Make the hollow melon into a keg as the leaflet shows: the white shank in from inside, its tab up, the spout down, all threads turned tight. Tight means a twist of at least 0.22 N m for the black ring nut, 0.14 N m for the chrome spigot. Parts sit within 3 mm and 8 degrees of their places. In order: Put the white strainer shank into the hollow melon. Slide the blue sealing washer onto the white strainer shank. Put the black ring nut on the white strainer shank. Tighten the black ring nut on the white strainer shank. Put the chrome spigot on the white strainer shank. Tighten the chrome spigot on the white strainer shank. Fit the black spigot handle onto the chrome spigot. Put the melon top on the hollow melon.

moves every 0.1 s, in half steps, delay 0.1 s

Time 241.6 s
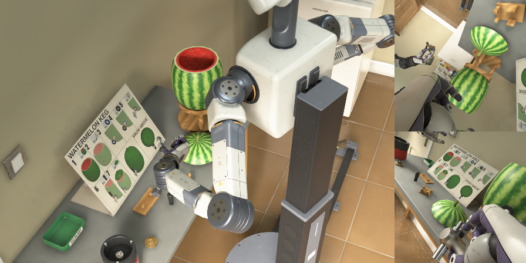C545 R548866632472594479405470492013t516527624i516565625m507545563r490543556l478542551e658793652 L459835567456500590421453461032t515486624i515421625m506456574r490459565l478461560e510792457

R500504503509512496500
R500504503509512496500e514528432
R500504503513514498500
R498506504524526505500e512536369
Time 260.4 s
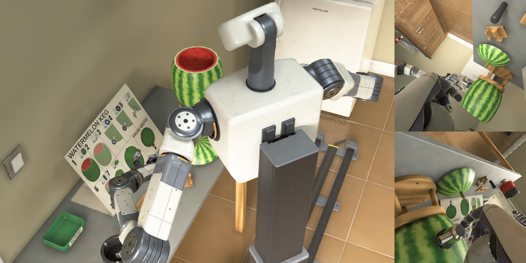C545 R521848653407501536472562426052t515502624i516594625m506544574r490541566l479539560e632809601 L442835551487500599412453488032t515486624i515421625m506456574r490459565l478461560e455792430

R503470507i499499500
R504478508
R503488507i499497500
Ri499497501
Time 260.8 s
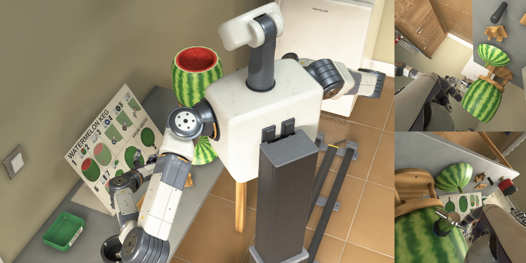C545 R522843654407501536472561426052t515502624i515595625m506544574r490541566l479539560e633807602 L442835551487500599412453488032t515486624i515421625m506456574r490459565l478461560e455792430

Ri499496501
hold
hold
Ri500497500
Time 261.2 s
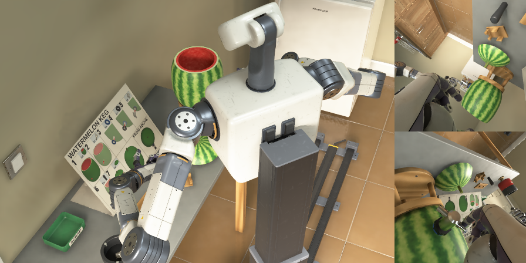C545 R522843654407501536472561426051t515502624i514592625m506544574r490541566l479539560e633807602 L442835551487500599412453488032t515486624i515421625m506456574r490459565l478461560e455792430

R500502500t500506500i500499500
R499510497499500502500t500512500i501501500
R499518494496500502500t500512500
R499522494496498502500t500511500
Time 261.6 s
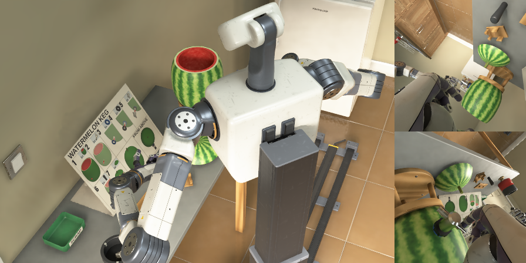C545 R522845654407500536472560425042t515512624i515593625m506544574r490541566l479539560e632808602 L442835551487500599412453488032t515486624i515421625m506456574r490459565l478461560e455792430

R499520494496498502500t500499500i500498500
R499522494493500503500t500503500i500491501m500500499r500500498l500500499
R499522494493500503500i500490500m500499500r499500500l500499500
R499522494496500502500t500502500i500489500
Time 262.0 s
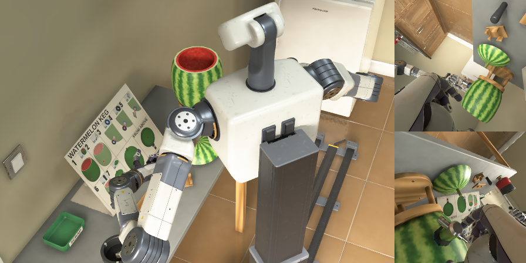C545 R521850652406500535471557423034t515516624i515586626m506544574r490541565l479539559e630811601 L442835551487500599412453488032t515486624i515421625m506456574r490459565l478461560e455792430

R499522494496500502500t500502500i500491499m500500501r500500501
R500522493496498502500t500502500i500494500
R499518494496498502500i500495500
R499510497497500501500t500503500i500496500l500501500
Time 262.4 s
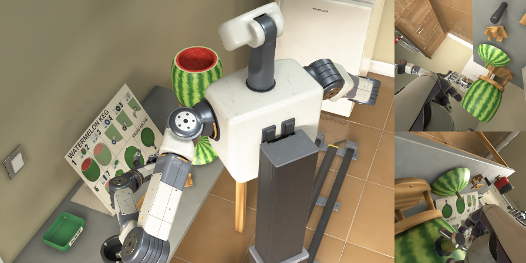C545 R521854651406499534471554421027t515518624i515577626m506544575r490540566l479538560e629814600 L442835551487500599412453488032t515486624i515421625m506456574r490459565l478461560e455792429

R498504499t500505499i500494499m500500499r500500499l500501499
Rt500502500i500498500m500500499r499500500l500501500
R500500500t500505499i500494499r500500499l500500499
Rt500504500i500496500m500500501r500499500l501500500
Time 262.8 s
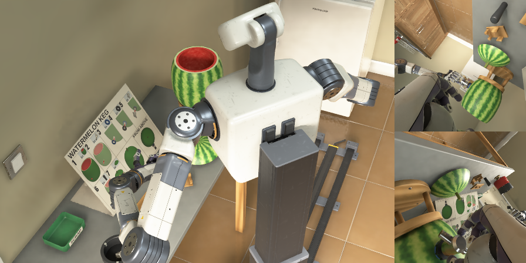C545 R521855651406500534471554421021t515521624i515572625m506543574r490540566l478539559e629814600 L442835551487500599412453488032t515486624i515421625m506456574r490459565l478461560e455792430

Rt500510500i500489500m500500501r501500500
Rt500500501i500500501
Rt500504499i500495499m500500498r500500499l500500499
Rt501510497i502489496m500500497r499500497l500500497
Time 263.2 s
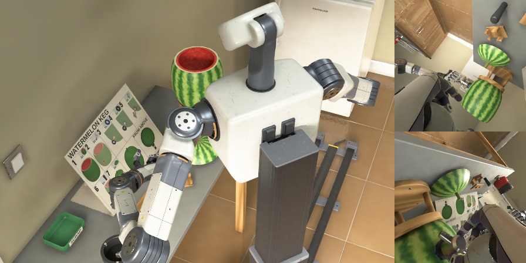C545 R521855651406500534471554421014t515527624i515568625m506543573r491540565l479539559e629814600 L443835551487500599412453488032t515486624i515421625m506456574r490459565l478461560e455792430

Rt501515495i502484495
R500500500497500501500m500500497r500500497
R502500501484500506500t501516496i502483495m500500497r500500497l501501498
R502500501472500510500m500500497l501501498
R502500501467500513500m500500497r500500497l500501498
